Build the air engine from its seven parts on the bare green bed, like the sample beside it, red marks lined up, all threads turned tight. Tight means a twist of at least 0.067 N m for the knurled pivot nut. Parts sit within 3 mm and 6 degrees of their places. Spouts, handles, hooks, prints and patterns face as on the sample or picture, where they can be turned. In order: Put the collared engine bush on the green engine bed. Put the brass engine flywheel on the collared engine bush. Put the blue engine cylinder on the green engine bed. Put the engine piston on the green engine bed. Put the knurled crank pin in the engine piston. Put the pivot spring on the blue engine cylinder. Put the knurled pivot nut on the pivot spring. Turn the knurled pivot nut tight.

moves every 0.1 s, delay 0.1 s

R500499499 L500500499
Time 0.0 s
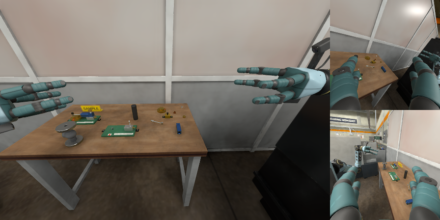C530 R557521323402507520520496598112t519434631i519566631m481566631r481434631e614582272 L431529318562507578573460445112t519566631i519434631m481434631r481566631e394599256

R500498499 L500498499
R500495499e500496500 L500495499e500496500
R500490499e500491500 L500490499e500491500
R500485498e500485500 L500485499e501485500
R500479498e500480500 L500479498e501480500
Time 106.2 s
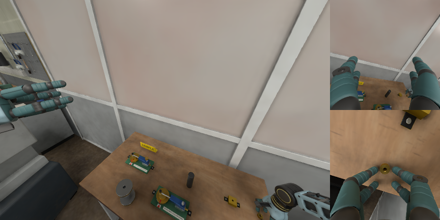C530 R624681303500600500507500600027t519479631i519522631m481522631r481478631e626572248 L431529318562507578573460445112t519566631i519434631m481434631r481566631e394599256

R499500499500500501500t500506500i500494500m500495500r500505500
Rt500506500i500494500m500495500r500505500
Rt500501500i500499500m500495500r500505500
Rt500500499m500495500r500505500
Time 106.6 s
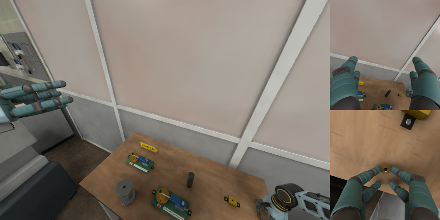C530 R624680303500600500507500600019t519484632i519519632m481516631r481484631e627572248 L431529318562507578573460445112t519566631i519434631m481434631r481566631e394599256

Rm500495500r500505500
Rm500495500r500505500
Rm500495500r500505500
Rm500495500r500505500
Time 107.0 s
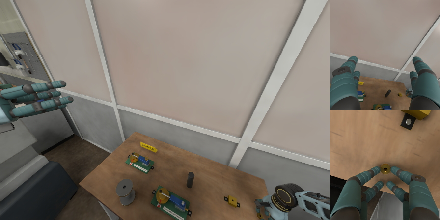C530 R624680303499600500507500600020t519483631i519519632m481510631r481490631e627572248 L431529318562507578573460445112t519566631i519434631m481434631r481566631e394599256

Rm500495500r500505500
Rt500502499i500496499m500498499r500502499
Rt500505498i500491497m500494497r500506497
Ri500490497
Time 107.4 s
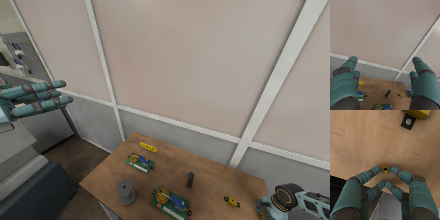C530 R624680303500600500507500600020t519483631i519519631m481507631r481493631e627572248 L431529318562507578573460445112t519566631i519434631m481434631r481566631e394599256

Rt500505499m500494497r500506497
R500499499
hold
hold
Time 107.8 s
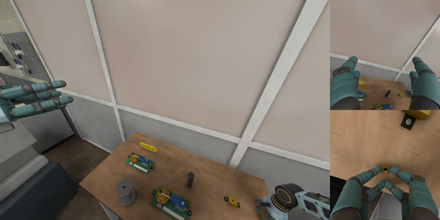C530 R624681303499600500507500600018t519484631i519518631m481506630r481494630e626572248 L431529318562507578573460445112t519566631i519434631m481434631r481566631e394599256

R500493500
R500486500
R500482499
R500482499
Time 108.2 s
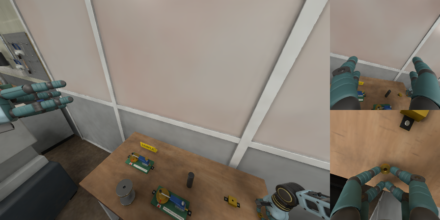C530 R624678303500600500506501600018t519484631i519518631m481506630r481494630e627571248 L431529318562507578573460445112t519566631i519434631m481434631r481566631e394599256

R499487499
hold
hold
R500498499
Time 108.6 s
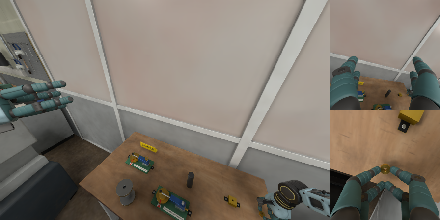C530 R624674303500600500507500600018t519484631i519518631m481506630r481494630e627567247 L431529318562507578573460445112t519566631i519434631m481434631r481566631e394599256

hold
hold
R495489499501493499500
R487478500502485498500
R474471500504475495500
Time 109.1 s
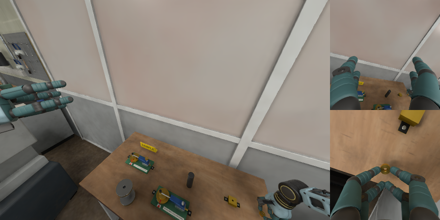C530 R623673303500600500503500600018t519484631i519518631m481506630r481494630e627567247 L431529318562507578573460445112t519566631i519434631m481434631r481566631e394599256

R463470500506467493500
R456474500508461491500
R454479501509458490500
R454484501509458489500
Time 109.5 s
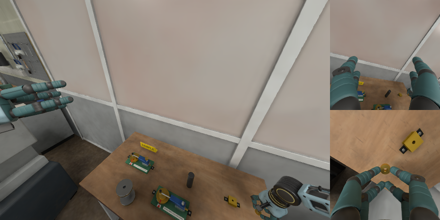C530 R612664304507599508467495594018t519484631i519518631m481506630r481494630e628559245 L431529318562507578573460445112t519566631i519434631m481434631r481566631e394599256

R456487501508458489500
R457489500506458489500
R458490500505457490500
R460491501504457490500
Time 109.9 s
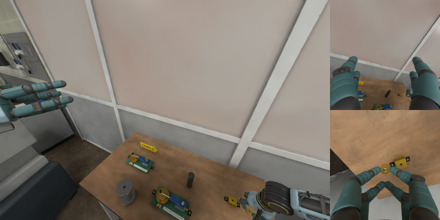C530 R598660304512597521426495568018t519484631i519518631m481506630r481494630e628558245 L431529318562507578573460445112t519566631i519434631m481434631r481566631e394599256

R461492501502457490500
R461493501500457491500
R461493501499456491500
R462494501498456491500
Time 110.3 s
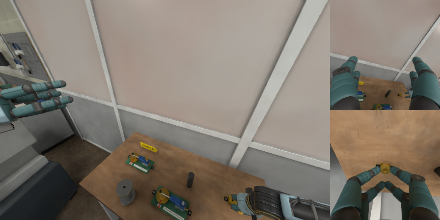C530 R587657305511595528405502531018t519484631i519518631m481506630r481494630e628563246 L431529318562507578573460445112t519566631i519434631m481434631r481566631e394599256

R462494501498457491500
R463495501498457491500
R463495501498457492500e494523510
R462496501498456492500e493523512
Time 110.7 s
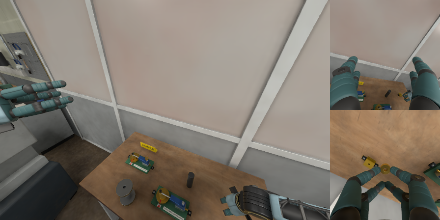C530 R573655305506595531404513476018t519484631i519518631m481506630r481494630e627570248 L431529318562507578573460445112t519566631i519434631m481434631r481566631e394599256

R462496501498456492500e490524515
R461496502497456492500e489526517
R461496502496456492500e486527520
R460497502494456492500
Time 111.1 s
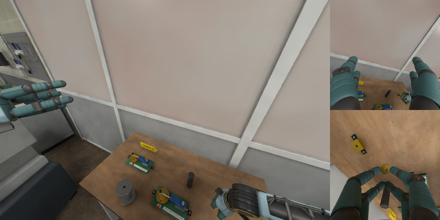C530 R561654306500596529428520434018t519484631i519518631m481506630r481494630e624578252 L431529318562507578573460445112t519566631i519434631m481434631r481566631e394599256

R460497502492457492500
R458497502491457493500
R457498503490457493500
R455499503489457493500
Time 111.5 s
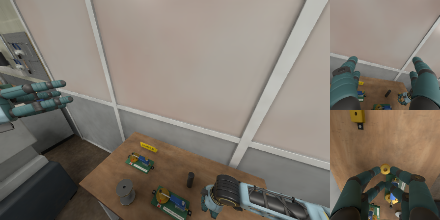C530 R547653307496598519469517406018t519484631i519518631m481506630r481494630e618588260 L431529318562507578574460446112t519566631i519434631m481434631r481566631e394599256

R452499503488457493500
R447501503489457493500
R444504502490459494500
R450509502493468496500
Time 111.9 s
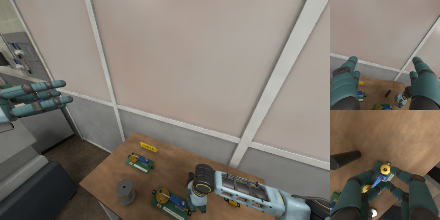C530 R531654308499600505518505402018t519484631i519518631m481506630r481494630e605596273 L431529318562507578574460446112t519566631i519434631m481434631r481566631e394599256

R461512501496479498500
R477510500499489500500
R489506499
hold
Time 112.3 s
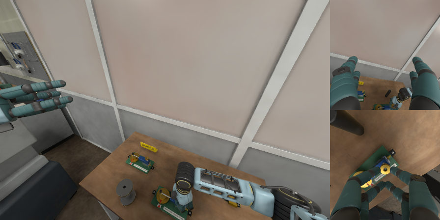C530 R520657308501600500541499409018t519484631i519518631m481506630r481494630e592600282 L431529317562507578573460446112t519566631i519434631m481434631r481566631e394599256

hold
hold
hold
Rt500506498i500493498
hold
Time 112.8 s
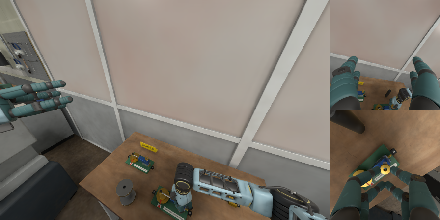C530 R519658308500600500541500409018t519484631i519518631m481506630r481494630e591601282 L431529317562507578573460445112t519566631i519434631m481434631r481566631e394599256

R502500499
hold
hold
hold
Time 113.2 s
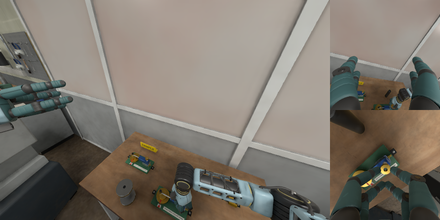C530 R519658308500600500541500409018t519484631i519518631m481506630r481494630e591601282 L431529317562507578573460445112t519566631i519434631m481434631r481566631e394599256

R501501500501500498500t500506498i500490497m500493497r500507497
R501504501t500507497i500489496m500491496r500508496
R500505501501500498500r500509496
R500505500501500499500
R500505499i500488496
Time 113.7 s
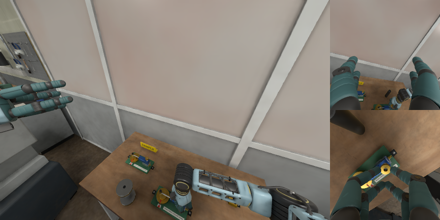C530 R519659308502600501541500409018t519485630i519518631m481506630r481494630e590601282 L431529317562507578573460445112t519566631i519434631m481434631r481566631e394599256

R501504499
R501503499
R501502500500504500500
R500501503500523500500
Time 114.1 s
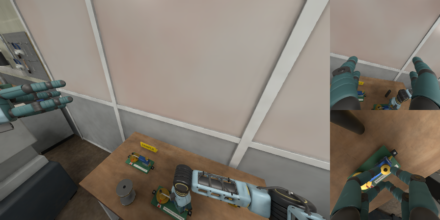C530 R519661308503600501541500409018t519484630i519518631m481506630r481494630e590601282 L431529317562507578573460445112t519566631i519434631m481434631r481566631e394599256

R500500507500546500500
R501500510501564500500
R503500511501572499500
R506500511500575499500
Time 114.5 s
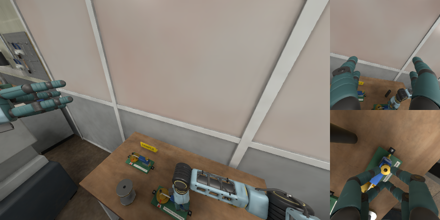C530 R519661310503600500503500400017t519484630i519518631m481506630r481494630e588604281 L431529318562507578573460445112t519566631i519434631m481434631r481566631e394599256

R508500510500576500500
R510500508501576500500
R512500506501576500500
R513500503501576500500
